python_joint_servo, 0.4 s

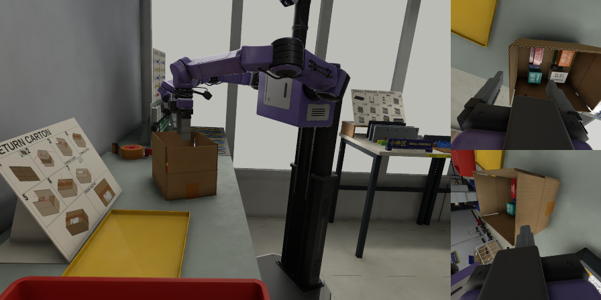R joints 96 61 71 98 -27 -65 18, 515 -175 201, 0 71 -71, 28 -68 -68, 0. L joints 107 25 70 82 -44 -96 76, 555 96 228, -1 0 -100, -10 -99 0, 92. Torso joints 822. Base. Camera 825 1063 438, -39 -88 -25, -92 39 5
right.servo_j([1.683, 1.070, 1.239, 1.704, -0.463, -1.139, 0.316])
right.gripper.move(0.000)
left.servo_j([1.866, 0.436, 1.217, 1.438, -0.762, -1.669, 1.329])
left.gripper.move(0.092)
torso.move(0.822)
base.move(0.000, 0.000, 0.000)

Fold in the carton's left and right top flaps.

right.servo_j([1.681, 1.069, 1.238, 1.704, -0.465, -1.135, 0.314])
left.servo_j([1.878, 0.440, 1.192, 1.424, -0.761, -1.649, 1.404])
